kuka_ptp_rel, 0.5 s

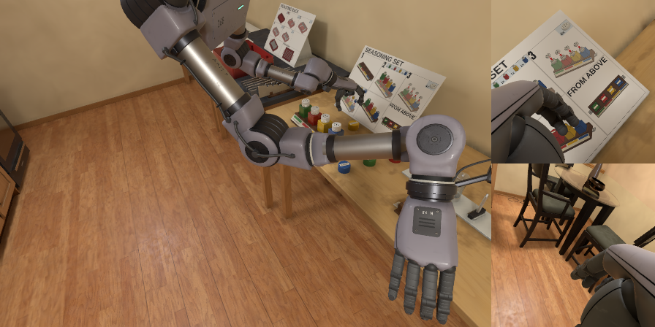R joints 31 5 74 -35 -96 85, 576 -420 323, 13 -4 -99, -2 -100 3, 96, tips 15 -12 123, 26 105 124, 5 106 125, -16 106 122, -40 102 103. L joints -26 14 101 -26 -37 54, 357 401 146, 18 9 -98, -87 -45 -20, 67, tips 15 -6 124, 24 -88 125, 5 -87 125, -11 -40 66, -27 -38 59. Torso joints 779. Base. Camera 446 -735 809, -36 67 -64, 92 37 -13

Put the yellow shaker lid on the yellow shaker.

R: PTP_REL {A1 -0.18, A2 0.02, A3 0.18, A4 0.01, A5 -0.05, A6 -0.03}
L: PTP_REL {A1 19.28, A2 -3.18, A3 -24.47, A4 0.16, A5 -23.04, A6 27.84}
L: GRIP(66.4)
